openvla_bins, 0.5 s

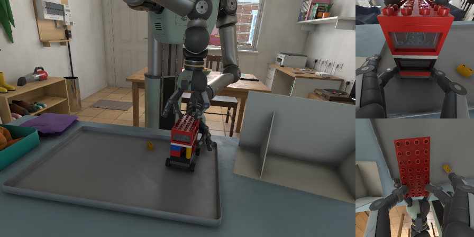R 40 -13 692, -6 93 37, -97 -15 21, 36, tips 0 -23 144, 23 78 145, 0 30 146, -23 78 145. L 38 82 761, -23 72 -65, -97 -9 25, 58, tips 0 39 145, 23 -77 145, 0 -36 147, -23 -78 145. Base. Camera 410, 6 -92 -38

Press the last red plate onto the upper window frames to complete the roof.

128 123 126 128 128 128 42 128 128 128 128 128 128 128 128 128 128 128 128 128 128 128 128 128 128 87 128 128 128 128 128 128 128 128 128 128 128 128 128 128 128
